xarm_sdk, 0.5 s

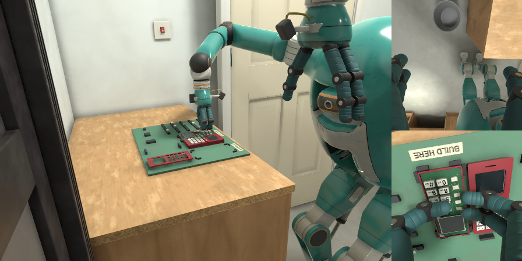R 446 -281 39, 1 6 -100, 7 100 6, 13, tips 0 -16 129, 12 14 131, -12 14 130. L 414 217 243, 0 0 -100, 0 -100 0, 126, tips 0 75 145, 12 -74 147, -12 -74 147. Base. Camera 735 570 354, -27 -90 -33, -95 31 -5
right.set_servo_cartesian([446.0, -280.5, 39.0, 176.4, 0.1, 176.1])
right.set_gripper_position(88)
right.move_thumb(0.0, -16.0, 129.2)
right.move_index(11.5, 14.4, 130.7)
right.move_middle(-11.5, 13.9, 130.4)
left.set_servo_cartesian([413.5, 216.8, 242.6, 179.9, 0.0, 0.0])
left.set_gripper_position(850)
left.move_thumb(0.0, 75.1, 145.4)
left.move_index(11.5, -74.1, 146.5)
left.move_middle(-11.5, -74.1, 146.5)
base.move(0.0, 0.0, 0.0)

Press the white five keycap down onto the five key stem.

right.set_servo_cartesian([446.2, -280.2, 21.2, 176.4, 0.0, 176.1])
right.set_gripper_position(90)
right.move_thumb(0.0, -16.3, 129.5)
right.move_index(11.5, 14.0, 130.7)
right.move_middle(-11.5, 14.2, 130.5)
left.set_servo_cartesian([413.6, 216.9, 242.5, 179.9, 0.0, 0.0])
